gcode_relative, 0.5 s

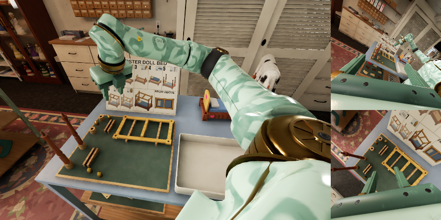R 545 -248 273, 38 -1 -93, -4 -100 0, 46. L 353 405 369, 49 -86 -14, -78 -51 35, 110. Base. Head -48 40. Camera 131 -63 544, 51 -57 -64, -74 -67 0

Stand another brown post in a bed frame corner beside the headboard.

T1 G91 G1 X69.3 Y96.0 Z0.7 A-0.1 B-0.1 C13.5 S45.6
